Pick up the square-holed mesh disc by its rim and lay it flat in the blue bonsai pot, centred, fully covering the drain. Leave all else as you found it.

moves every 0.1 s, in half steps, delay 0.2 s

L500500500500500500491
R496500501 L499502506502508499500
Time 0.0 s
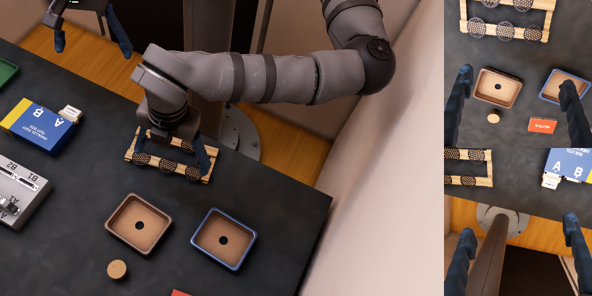C561 R445667398500600500400500507124e375593442 L487685345500600500594500467124e568630362

R490500503 L498504514502520496482
R479500508 L495506528504534495500
R466500512 L493510539504544492480
R457500516 L490512549506550491500
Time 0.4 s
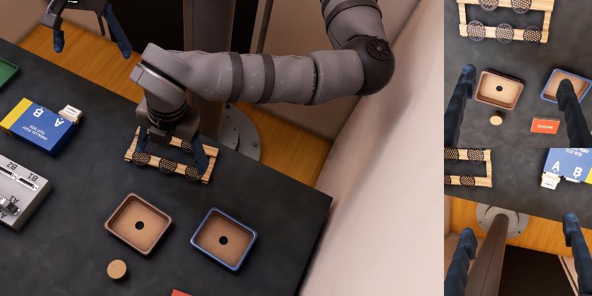C561 R444667398500600500400500507124e374593442 L487685346501600501592499461108e568630362

R449500519 L489516557506552491490
R449500519 L488518560506552491500
R456500517 L490520561506552491491e468518500
R463500514 L490522561505552489500e467522502
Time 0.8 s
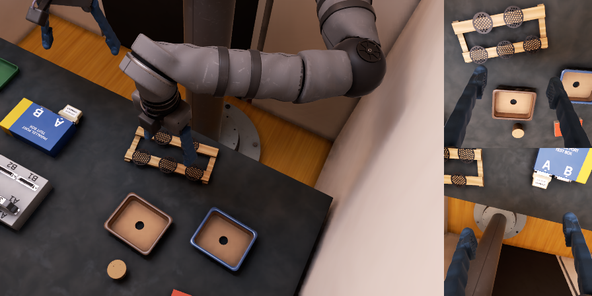C561 R437667401500600500400500507124e370593448 L485687354506600502578497438087e564631362

R473500510 L488526560505552489490
R483500507 L488530560506552491500
L489532557506552491491
L489536554506552491500
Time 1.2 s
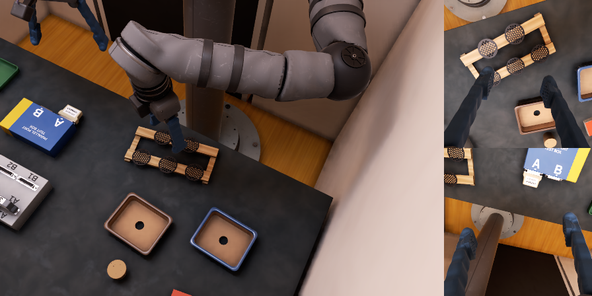C561 R432667403500600500400500507124e366594454 L484691364512599502557495418069e559634362

L490540551506552491500
L492546547506552491500e464542511
L493550542506552491500e468548513
L494552533506552491500e469552515
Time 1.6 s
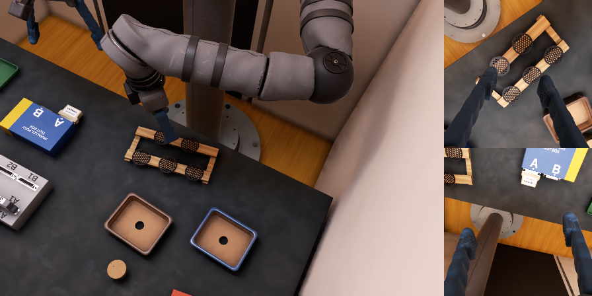C561 R431667403500600500400500507124e366594455 L482696372518598501531496405060e554638363

L496550522506552491500e474548516
L498544514506550491500e478536513
L500534507504544492500e483518507
L500522503503534493500e488504504
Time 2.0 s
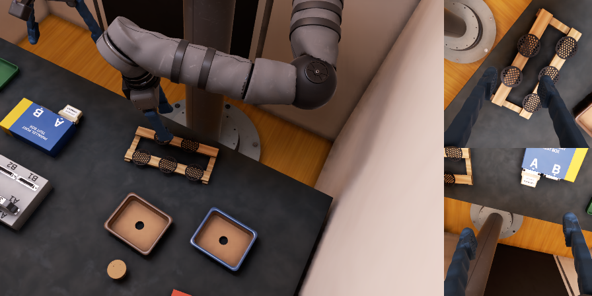C561 R431667403500600500400500507124e366594455 L481705377523597499502498400060e549646365

Le493498500
hold
L500502500
hold
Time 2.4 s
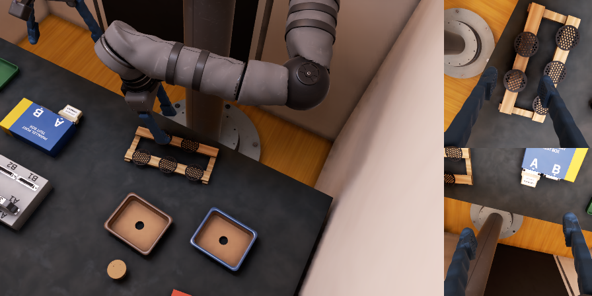C561 R431667403500600500400500507124e366594455 L481708378526597496484500401060e546648366

hold
L500516500
L500532500
L501552502
L500560500
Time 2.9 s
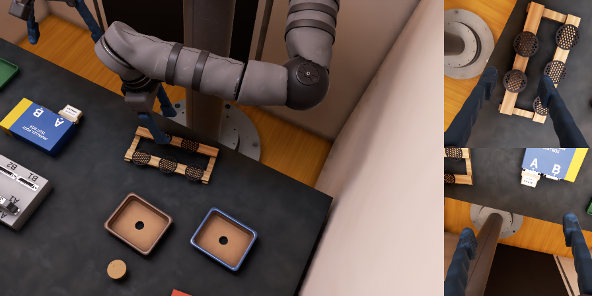C561 R431667403500600500400500507124e366594455 L481709378526597496484500401060e546648366

L500556503
L498544501
L500530500
L500518500e504524509
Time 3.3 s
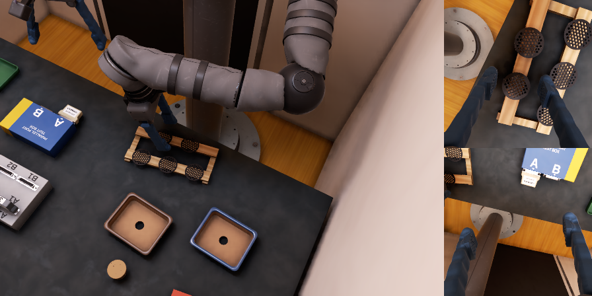C561 R431667403500600500400500507124e366594455 L481718378526596496484500401060e546655368

L500510500
hold
L500502500500502500500
L500500500500502500480
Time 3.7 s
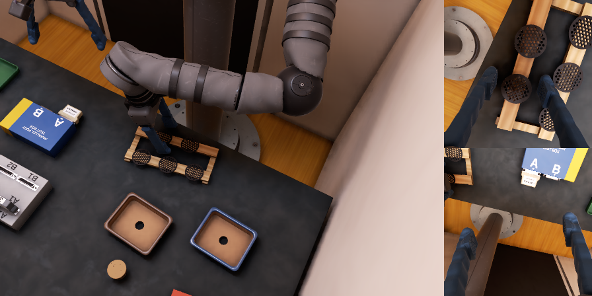C561 R431667403500600500400500507124e366594455 L481721378526597496484500401060e547659370

hold
hold
hold
hold
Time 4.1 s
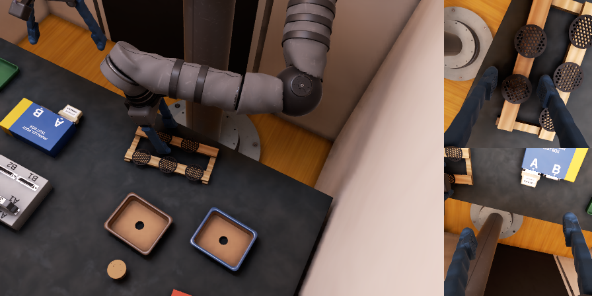C561 R431667403500600500400500507124e366594455 L481721378526597496483500401051e547659370

hold
L500500500500500500496
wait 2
L500486500
L500470497
L505446489499504498500
L511430477498508494500
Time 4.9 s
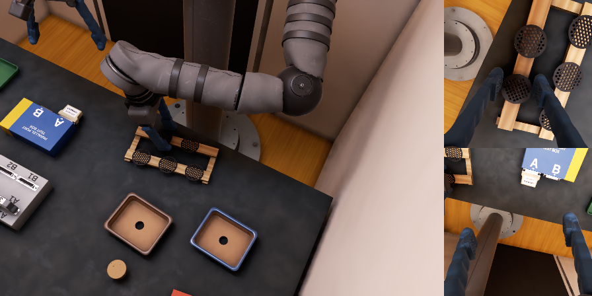C561 R431667403500600500400500507124e366594455 L481720378526597495483500401044e547659370

L524422454497512490500
L535424429496516488500e515410472
L547440403495516486500e525424477
L552458387495518486500e532436482
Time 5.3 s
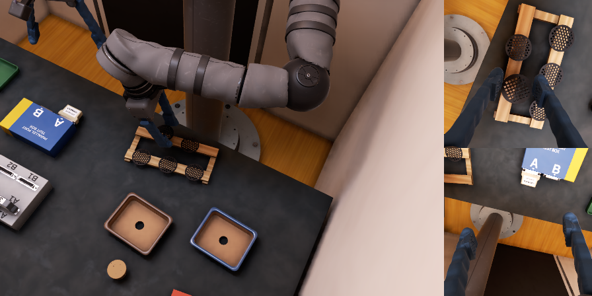C561 R431667403500600500400500507124e366594455 L483710374528596493478499402044e547649366

L556476379494518485500e534460488
L559488375494520485500
L559496375492520486500e532494497
L559502375494520487500e530500498
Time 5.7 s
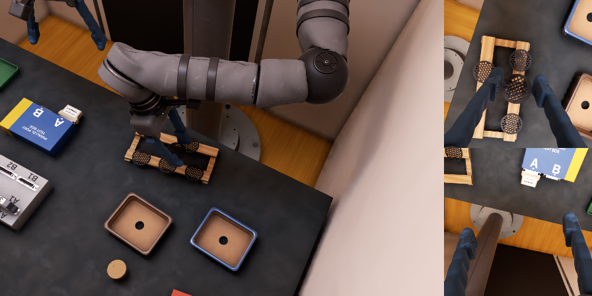C561 R431667403500600500400500507124e366594455 L491703356535593488469499405044e551639363

L559506375492520486500e527512500
L558510378492520486500
L553514389492520486500
L548518405492520486500
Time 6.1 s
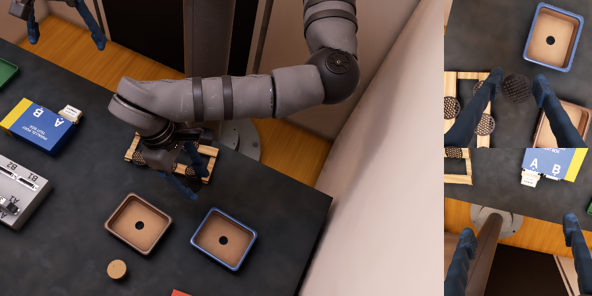C561 R431667403500600500400500507124e366594455 L501703336540590481459500409044e556638363

L537518427494518487500
L525516448494514492500
L514510468495510493500
hold
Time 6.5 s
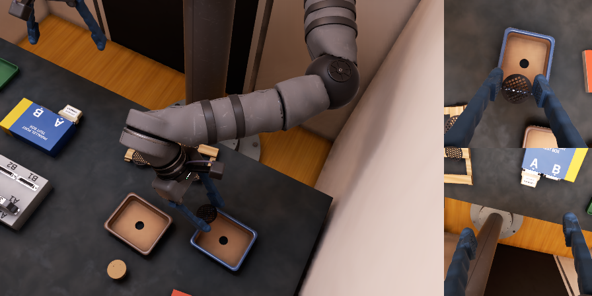C561 R431667403500600500400500507124e366594455 L508706321544586475450501414044e558643364

hold
hold
hold
L511504492
L524510483
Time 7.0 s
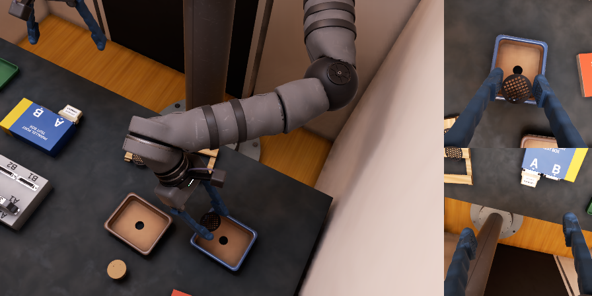C561 R431667403500600500400500507124e366594455 L509707318545585472447500415044e558645364

L539522475
L542536473
L534552479
L523560484498500501500
